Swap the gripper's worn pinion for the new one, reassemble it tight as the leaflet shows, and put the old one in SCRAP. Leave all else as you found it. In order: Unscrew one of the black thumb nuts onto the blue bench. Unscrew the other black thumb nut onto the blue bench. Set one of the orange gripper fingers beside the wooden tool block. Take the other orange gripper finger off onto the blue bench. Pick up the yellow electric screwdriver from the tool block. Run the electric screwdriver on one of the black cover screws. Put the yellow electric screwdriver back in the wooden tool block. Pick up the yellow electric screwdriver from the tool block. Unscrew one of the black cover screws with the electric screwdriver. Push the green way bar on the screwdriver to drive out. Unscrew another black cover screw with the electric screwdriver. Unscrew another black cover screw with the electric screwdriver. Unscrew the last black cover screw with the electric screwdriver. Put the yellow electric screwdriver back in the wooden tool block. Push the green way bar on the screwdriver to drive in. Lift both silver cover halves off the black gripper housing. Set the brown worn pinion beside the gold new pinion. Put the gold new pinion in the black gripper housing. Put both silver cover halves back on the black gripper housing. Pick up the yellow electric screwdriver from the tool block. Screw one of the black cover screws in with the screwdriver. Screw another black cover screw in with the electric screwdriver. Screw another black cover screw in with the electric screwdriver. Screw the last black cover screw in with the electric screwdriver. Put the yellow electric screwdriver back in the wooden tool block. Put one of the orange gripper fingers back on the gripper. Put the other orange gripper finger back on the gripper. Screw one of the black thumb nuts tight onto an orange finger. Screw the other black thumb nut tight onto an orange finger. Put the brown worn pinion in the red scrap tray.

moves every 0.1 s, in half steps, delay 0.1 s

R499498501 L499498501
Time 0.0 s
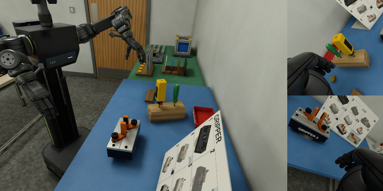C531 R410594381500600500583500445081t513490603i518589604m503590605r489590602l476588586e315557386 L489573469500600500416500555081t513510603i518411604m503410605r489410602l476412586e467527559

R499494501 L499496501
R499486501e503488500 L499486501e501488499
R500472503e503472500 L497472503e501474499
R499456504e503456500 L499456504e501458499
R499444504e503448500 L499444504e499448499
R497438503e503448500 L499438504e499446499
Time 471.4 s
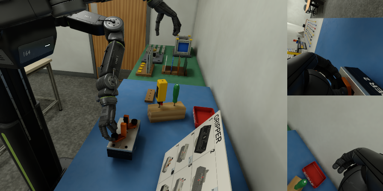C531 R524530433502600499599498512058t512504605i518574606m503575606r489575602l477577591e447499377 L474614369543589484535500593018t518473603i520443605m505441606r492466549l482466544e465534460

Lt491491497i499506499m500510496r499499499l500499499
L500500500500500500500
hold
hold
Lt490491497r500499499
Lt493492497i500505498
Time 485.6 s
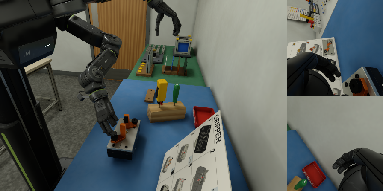C531 R524531433502600499599499512058t512504605i518574606m503575606r489575602l477577591e447499377 L474602367545589505487500599035t515485605i521437605m505437605r492466551l482466545e459553461

L497440500
Lr500500502l501501502
Lr500500502l500500501
L499498499l500500501
Lr500500502
L499500507500498500500t500497500i500503500m500502500
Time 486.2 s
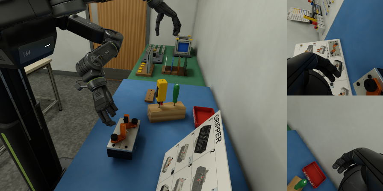C531 R524531433502600499599499512058t512504605i518574606m503575606r489575602l477577591e447499377 L474593367545589506487500599034t513484605i520438605m505437605r492466554l482467550e462547462

L497506546497488503500t500495500e502506540
L495514590493476505500t501484496i499508498m500507498r500500498l500500498e501518581
L493518622491468508500t500496500i500502500m500502500r500501500l500501500e494526609
L492520635489464509500t499503501i500499501r500500501l500500501e486526618
L494520636491462510500i501497501l500500501
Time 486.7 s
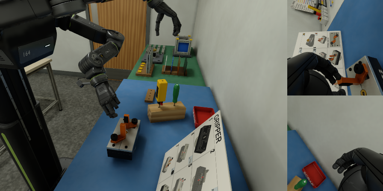C531 R524531433502600499599499512058t512504605i518574606m503575606r489575602l477577591e447499377 L473595382541591508473504596020t513475603i519443605m505442604r492467555l482468549e462550473

L495522635492462509500
L494522634492462509500t500502500
L494522634492462509500
L492522635492462509500e446500618
L494522636492464509500e440490615
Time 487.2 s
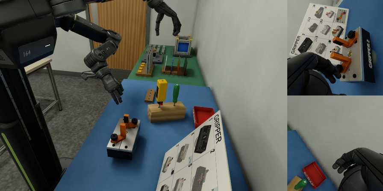C531 R524531433502600499599499512058t512504605i518574606m503575606r489575602l477577591e447499377 L472600412532594511447508585028t512481605i520441605m505441605r492466556l482467550e454555500

L494522636492464509500e434480613
L495522635492462509500e428474608
L495522635492462509500e424466601
L494522634491462508500e421458595
L494522634491464508500
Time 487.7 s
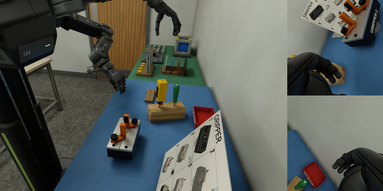C531 R524531433502600499599499512058t512504605i518574606m503575606r489575602l477577591e447499377 L471605442522597512425509566028t512481605i520441605m505441605r492466556l482467550e439551525

L494522634492464509500
L494520634492464509500
L494520634492464509500
L494520634492464509500
L494520634492462509500
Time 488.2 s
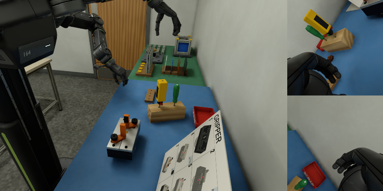C531 R524531433502600499599499512058t512504605i518574606m503575606r489575602l477577591e447500377 L470610472513599509410508542028t512481605i520441605m505441605r492466556l482467550e421538542

L494520634492462509500
L494520634491464508500
L494520634491464508500
L492520635491464508500
L492520635492464509500
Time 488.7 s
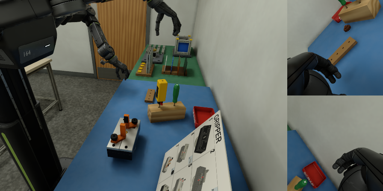C531 R524531433502600499599499512058t512504605i518574606m503575606r489575602l477577591e447500377 L469615505504600503401504513028t512481605i520441605m505441605r492466556l482467550e406523549

L493520628493466507500
L495512590496476504500
hold
hold
L497498497500498500500
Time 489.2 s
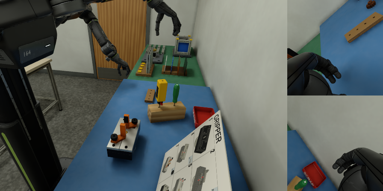C531 R524531433502600499599499512058t512504605i518574606m503575606r489575602l477577591e447500377 L468618522500600500400500497028t512481605i520441605m505441605r492466556l482467550e402518549

hold
hold
hold
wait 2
L496498496
hold
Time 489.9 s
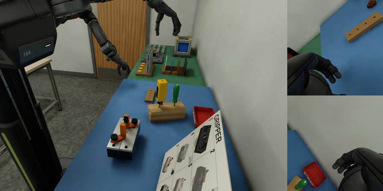C531 R524531433502600499599499512058t512504605i518574606m503575606r489575602l477577591e447500377 L468618522500600500400500496028t512481605i520441605m505441605r492466556l482467550e402518549

hold
hold
B501500499
B506500492
B516501478
B527501461
